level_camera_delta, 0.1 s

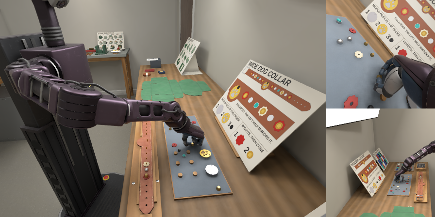R 100 446 513, 0 100 0, 96 0 27, 3, tips 15 28 91, 16 49 92, 6 37 58, -8 34 52, -18 34 47. Camera 1339, -2 48 88, 100 4 0

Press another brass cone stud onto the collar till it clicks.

R487483492500500500497t501503499i500497499m500500501r500501499l500500500
